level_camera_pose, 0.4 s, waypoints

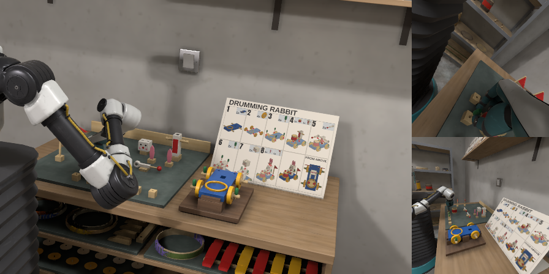R -322 621 1438, -5 100 2, -96 -5 29, 1, tips 15 35 124, 16 59 125, 7 44 72, -10 40 64, -21 39 58. Base. Camera 690, 3 32 95, 100 -9 0
R420655609495600502404495529001t500500500i500500500m500500500r500500500l500500500 B500500500

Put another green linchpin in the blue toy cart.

R420649609495600502404495528000t500503499i500497499
